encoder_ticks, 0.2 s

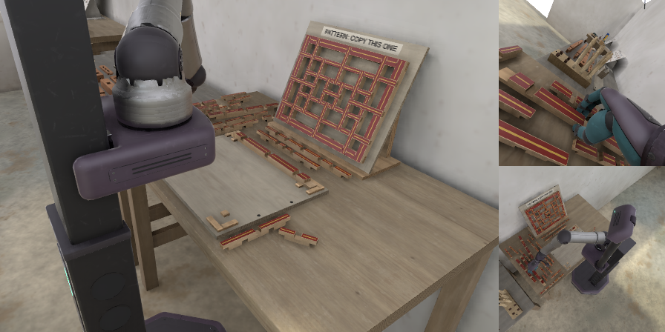R joints -59 69 -6 80 -65 -31 42, 339 568 841, 0 19 -98, 1 98 19, 19, tips 15 29 124, 24 62 125, 6 63 125, -9 40 61, -21 39 55. Torso joints 782. Base. Camera -179 -649 1377, 50 71 -50, 82 -57 3
1378,2833,1980,2961,1310,1694,2529,19,15,29,124,24,62,125,6,63,125,-9,40,61,-21,39,55,782,0,0,2048

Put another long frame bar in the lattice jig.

1392,2760,1979,3024,1239,1664,2553,4,18,55,114,22,47,120,5,51,120,-9,40,58,-20,40,54,782,0,0,2048
